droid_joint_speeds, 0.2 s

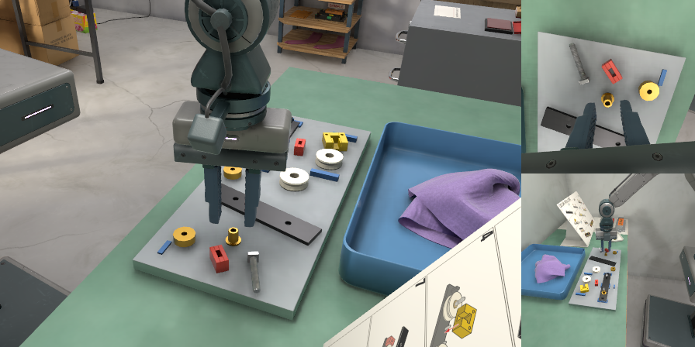R joints 11 42 23 95 -20 48 -94, 605 49 59, 0 0 -100, -91 -41 0, 28. Torso joints 481. Camera 844 -314 394, -41 73 -55, 86 51 3

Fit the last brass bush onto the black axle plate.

[0.00, 0.06, -0.02, 0.00, -0.03, -0.06, 0.00, 0.75, 0.000]
